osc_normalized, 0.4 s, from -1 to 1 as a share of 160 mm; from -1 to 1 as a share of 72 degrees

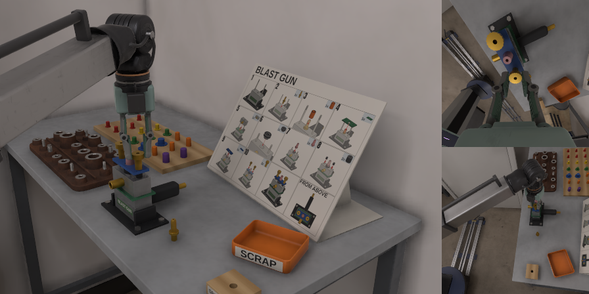R 866 469 163, 0 0 -100, 92 -39 0, 24. Camera 447 -315 522, 58 72 -37, 78 -63 1

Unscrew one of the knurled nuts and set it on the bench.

[-0.002, 0.002, 0.001, 0.000, 0.000, 0.709, 1.00]
